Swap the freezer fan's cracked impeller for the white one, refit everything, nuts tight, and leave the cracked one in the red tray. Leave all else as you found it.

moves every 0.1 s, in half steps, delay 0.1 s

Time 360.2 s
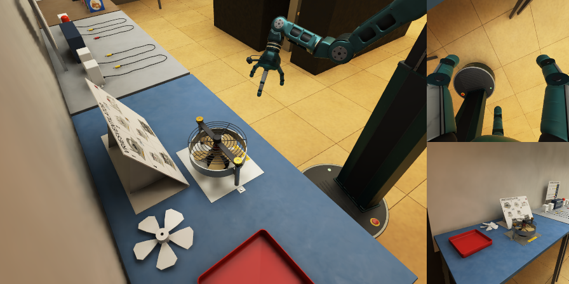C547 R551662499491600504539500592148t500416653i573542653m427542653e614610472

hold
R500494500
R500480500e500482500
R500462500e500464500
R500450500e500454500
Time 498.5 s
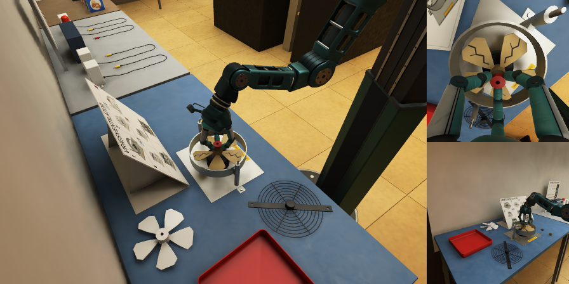C547 R496652396500600500585500552026t500479653i519511653m482511653e573603426

R500500500t500508496i487493494m510494495
Ri489494495m509495495
hold
R500498500501492502500t500507497
R500500500500454500500
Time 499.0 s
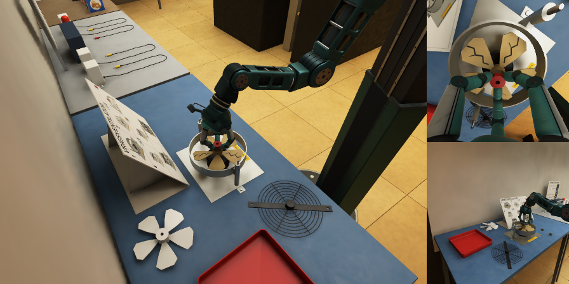C547 R496652396500600500586500552024t500480652i518510652m483510652e573603426

R500500500500412500500
R500500500500388500500
R500500500500382500500t500508497i489494495m509495496
R500500500499382498500t500509496i488493494m511494495
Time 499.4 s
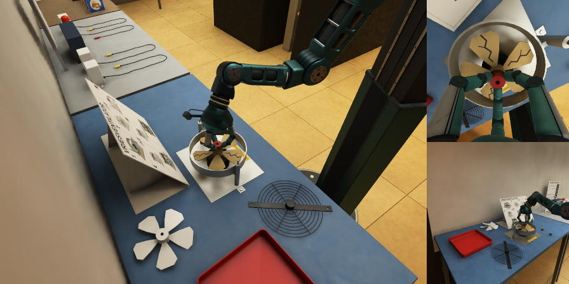C547 R496652396500600501549499587024t500479652i518510652m483510652e568601427

R500500500499382498500t500510495i486492493m512493494
R499500498499382498500
R499498498499390498500t500508497i490494495m509495496
R501498497499428498500t500502500i497498499m503498499
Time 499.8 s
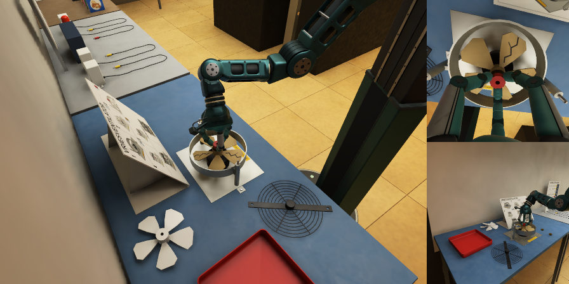C547 R496652396500600501468499595023t500480652i518510652m483510652e555593426

R501498497500478500500t500499500i501500500m499500500
R502500499500540500500t500498500i501501500
R500500500501588502500t500498500i502501500m499501500
R503500501500614500500t500497500i502501500m499501499
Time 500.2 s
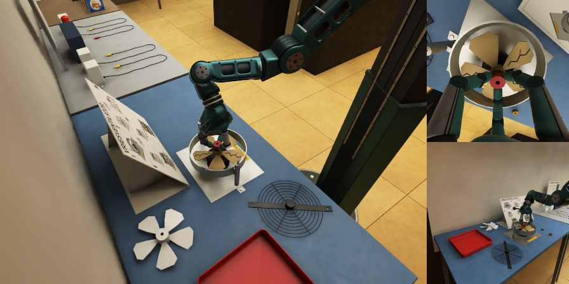C547 R496652396500600500449500586027t500478652i519511653m481511652e551590425

R502500499500618500500t500495500i504502500m497502500
R500500500500618500500t500496500m496502500
R500500500501618502500t500503500i497498500m501499501
R500500500501618502500m503498500
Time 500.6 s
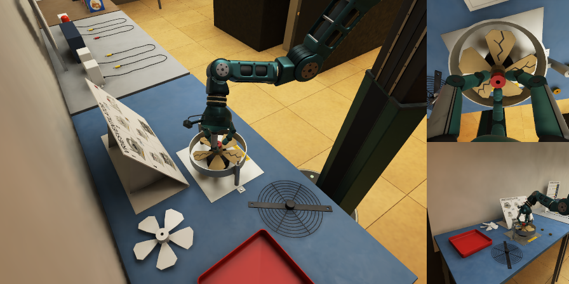C547 R496652396501600500528499596034t500474652i522513653m479512652e564599427

R499500498501610502500t500505500m504498500
R499500498499570503500t500499500i495497500m505497500
R500500500501522502500t500499500i499500499
R501500502503460501500t500503499i495497498m503498499
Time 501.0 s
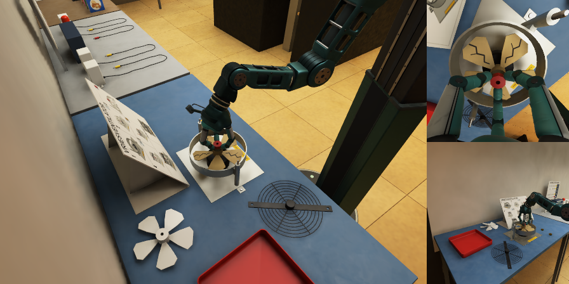C547 R496652396500600500584500554027t500478652i519511653m481511653e573603426

R500500500502412499500t500508497i491495495m507496495
R498500501500388500500t500512496i486492493m512493493
R497500499498384501500t500511495i485491492m512493493
R497500499498382501500
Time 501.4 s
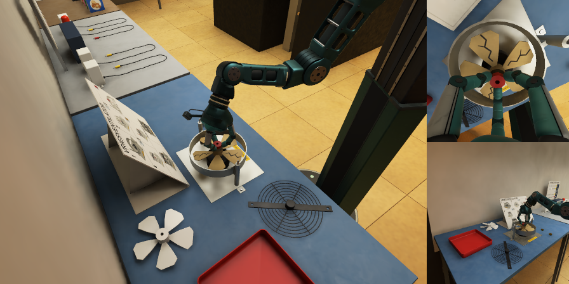C547 R496652396500600501549499587024t500479652i518510652m484509652e568601427

R499498498499382498500t500510496i486492493
R499498498499382498500
R499498498499390498500t500508497i489494495m509495496
R501498497500426500500t500503499i496498499m503498499
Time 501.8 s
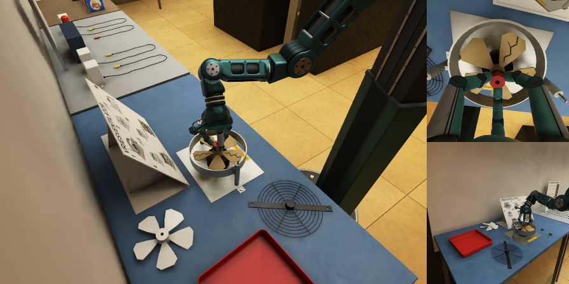C547 R496652397500600500469500595023t500479652i518510652m484509651e555593426

R501498497502476499500t500499500i501500500m499500500
R501500497502540499500i501501500
R501500497500588500500t500498500i501501500m499501500
R503500501500614500500t500497499i502501499m499501499
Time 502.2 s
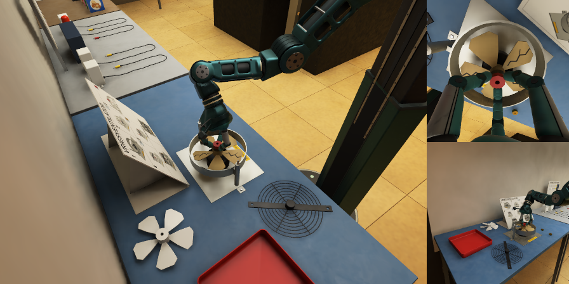C547 R495652396500600500449500586027t500478652i519511653m481511652e551590425

R502500499500618500500t500496500i503502500m498501499
R500502500500618500500t500498500
R500502500501618502500t500501501i498499501m501499501
R500500500501618502500t500504501i496498500
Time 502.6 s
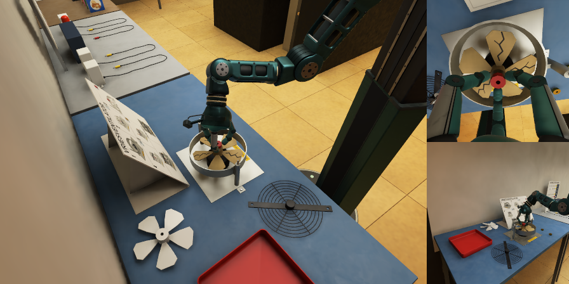C547 R496652396501600500528499596032t500474652i521512652m480512651e564599427

R502500499501608502500
R500500500499572503500t500505500i495497500m504498500
R500500500501530502500t500506500i499500500m505497500
Rt500506500m501500500
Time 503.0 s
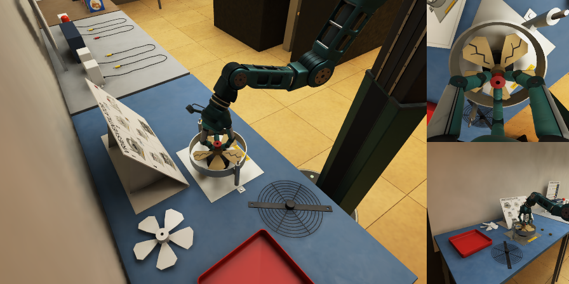C547 R496652396500600499584500554027t500478653i519511653m481511653e573603426

Rt500504498i493496497m505497497
Rt500507496i488493494m510494494
R500500500500500500500t500507495i487493493m511494494
R500500500500492500500i489494494
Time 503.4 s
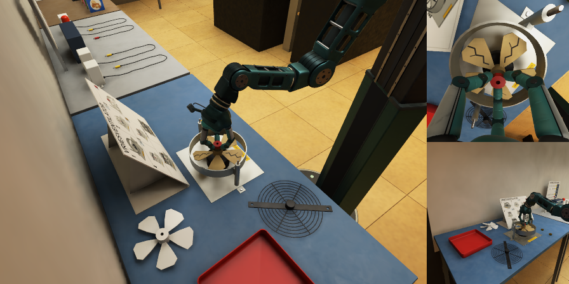C547 R496652396500600500585500552024t500480653i518511653m482510652e573603426

R500500500500454500500i489494495
R500498500500412500500
R500498500500388500500
R500498500500384500500t500509496i488493494m511494495
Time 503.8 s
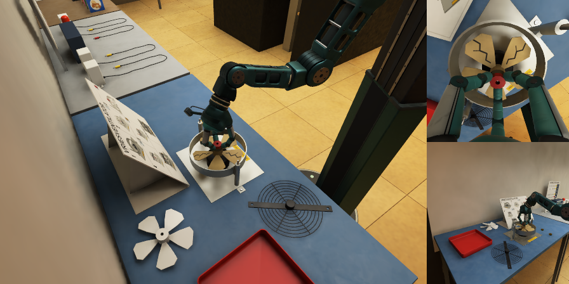C547 R496652396500600501566499575024t500480652i518510652m483510652e571602427

R500498500500382500500t500510496i487492493m512493494
R500500500499382498500t500511496i485492493m513493494
R500498500499382498500
R500498500499390498500t500508497i489494495m510494496
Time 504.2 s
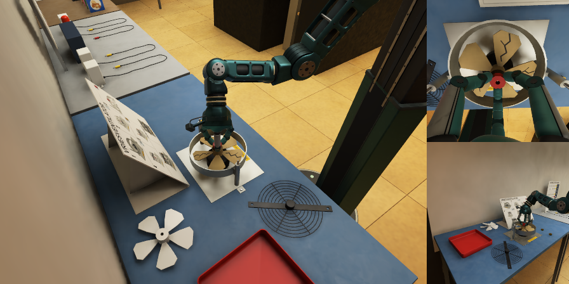C547 R496652396500600501489499599023t500480652i518510652m483510652e559595427

R499498498499428498500t500503499i496498499m503498499
R502498499500478500500t500499500i501500500m499500500
R500500500500540500500t500498500i501501500
R500500500500588500500t500498499i502501499m499501499
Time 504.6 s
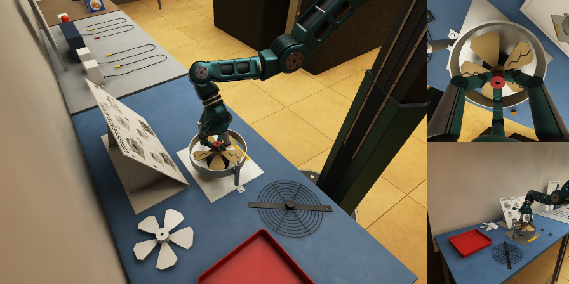C547 R496652396500600500441500581025t500479653i518511653m482511653e550588424

R502500499500614500500t500498499i502501499m499501499
R502500499501618502500t500496500i504502500m497502500
R500500500501618502500t500496500m497502500
R500500500498616501500t500501501i498499501m501499501
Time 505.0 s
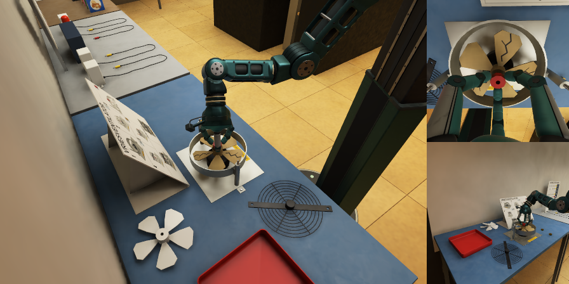C547 R496652396501600501508499600030t500476652i521512652m480512652e561597427

R500500500499616503500t500504500i496498500m504498500
R502500499501610502500i495497500
R501500497501572502500t500505500i495497500m505497500
R499500498501522502500t500500501i499500500
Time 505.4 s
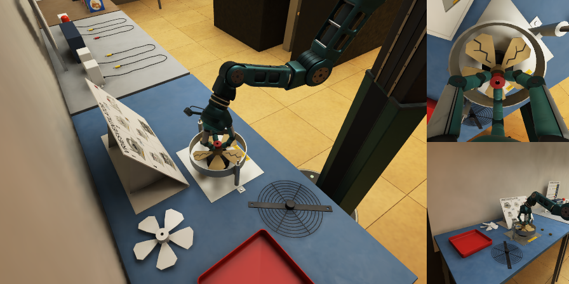C547 R496652396501600500578499563027t500477652i519511653m481511652e572602426

R500500500500460500500t500503499i495497497m505497498
R501502502500412500500t500507497i489494494m509495495
R498502501500388500500t500511494i485491491m513493492
R497500499500384500500i486492493m512493493
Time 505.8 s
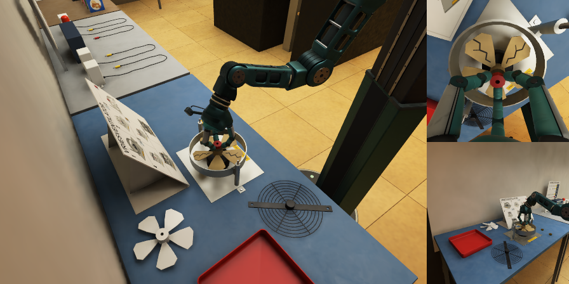C547 R496652396500600501566500575024t500478653i518510652m483510652e571602427

R497500499499382498500
R499498498499382498500t500510496m511494494
R499498498499382498500
R499498498499388498500t500507497i490494495m508495496
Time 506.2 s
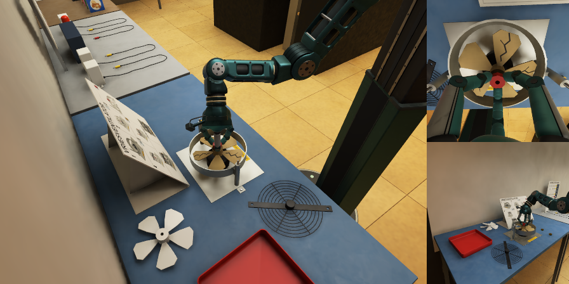C547 R496652397500600501489499599023t500479652i518510652m484509652e559595427

R501498497499428498500t500502499i497498499m503498499
R501498497500478500500t500499500i501500500m499500500
R501498497502540499500t500499500i501501500
R501500497502588499500t500498500i502501500m499501500
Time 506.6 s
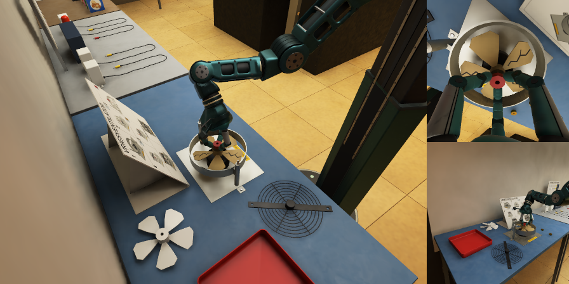C547 R496652396500600500441500581025t500478652i518511652m483510652e550589425

R502502499500612500500t500497500i502501500m499500500
R502500499500616500500t500496500i503502500m499501499
R503500501500618500500t500499500
R500500500501618502500t500502500i498499500m502499500
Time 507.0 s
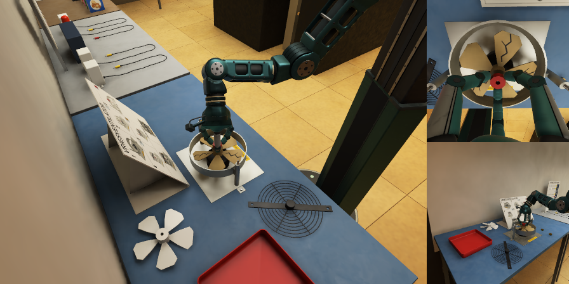C547 R496652396501600501508499600030t500475652i520512652m481511652e561597427

R500502500501618502500t500504501i496498501m503498501
R502500499499608503500t500504501
R502500499499572503500t500504500i496498500m504498500
R500500500501530502500t500506499i499500499m500500499
